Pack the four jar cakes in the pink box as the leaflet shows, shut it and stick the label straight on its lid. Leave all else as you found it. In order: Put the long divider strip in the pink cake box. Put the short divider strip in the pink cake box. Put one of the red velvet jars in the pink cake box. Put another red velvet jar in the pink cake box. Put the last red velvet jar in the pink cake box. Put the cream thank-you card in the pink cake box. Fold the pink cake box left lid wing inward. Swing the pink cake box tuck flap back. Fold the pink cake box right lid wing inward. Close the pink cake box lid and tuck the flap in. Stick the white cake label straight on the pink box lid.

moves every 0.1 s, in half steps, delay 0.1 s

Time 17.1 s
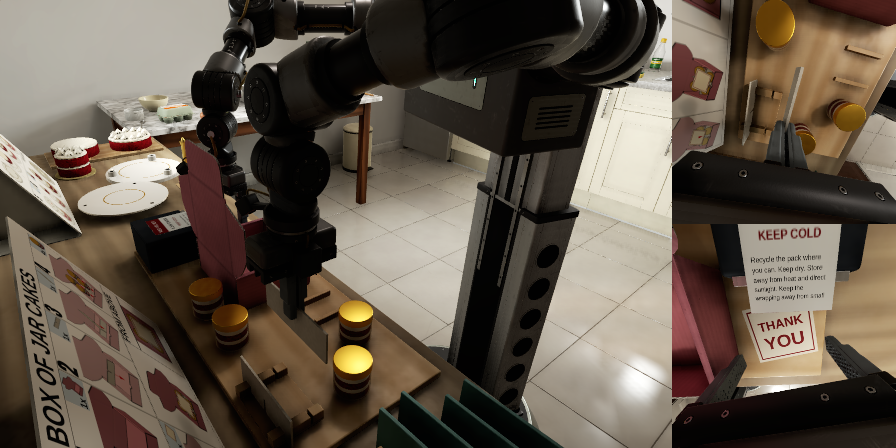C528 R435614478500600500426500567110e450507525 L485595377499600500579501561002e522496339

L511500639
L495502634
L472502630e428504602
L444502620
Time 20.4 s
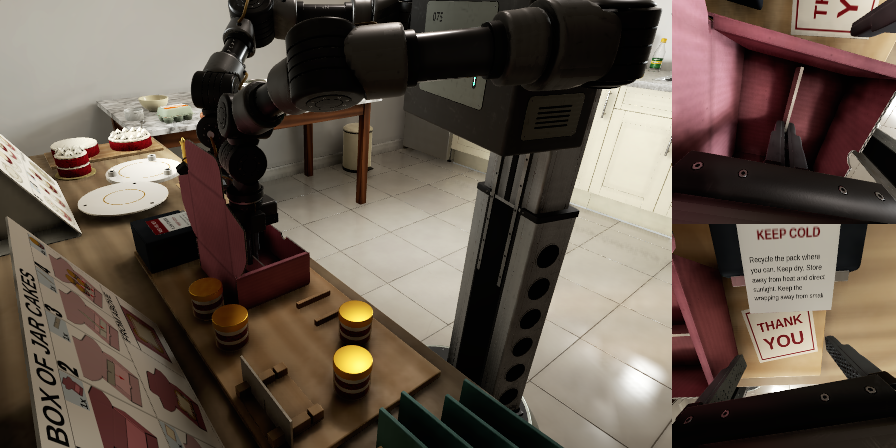C528 R435614478500600500426500567110e450507525 L456618438500600500579500561002e494518401

L500500500
hold
hold
hold
hold
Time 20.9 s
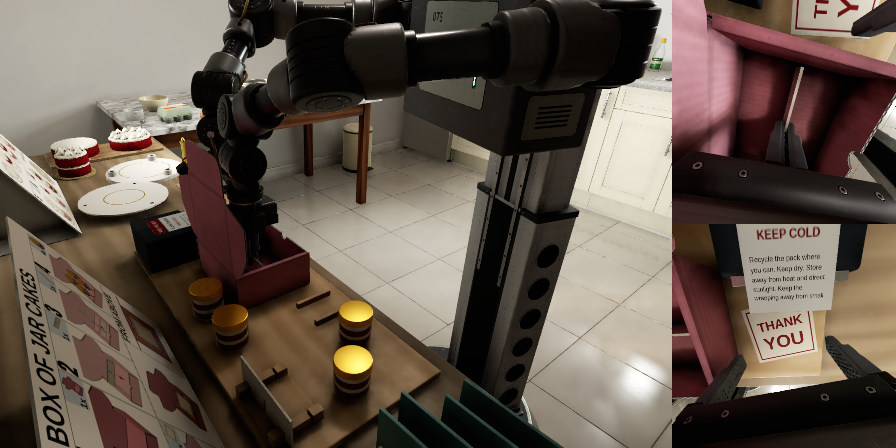C528 R435614478500600500426500567110e450507525 L455618438500600500579500561002e494518401

hold
L500500500500500500511
hold
hold
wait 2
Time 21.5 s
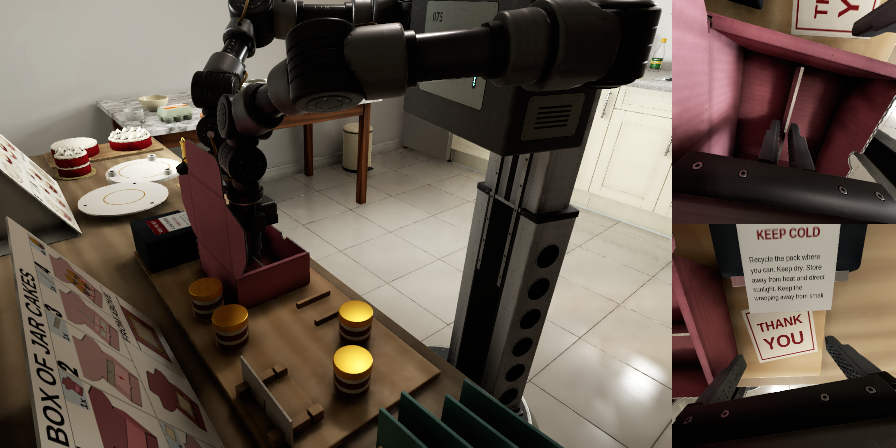C528 R435614478500600500426500567110e450507525 L455618438500600500579500561013e494518401

L502486499
L502466499
L500440500
L500422500500500500511
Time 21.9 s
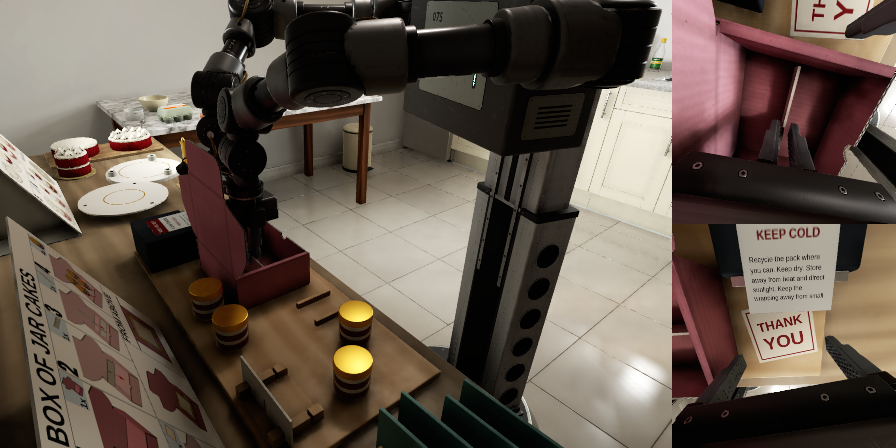C528 R435614478500600500426500567110e450507525 L456612438500600500579500561013e494513399

L524436473
L558468435
L584494403
L591500395
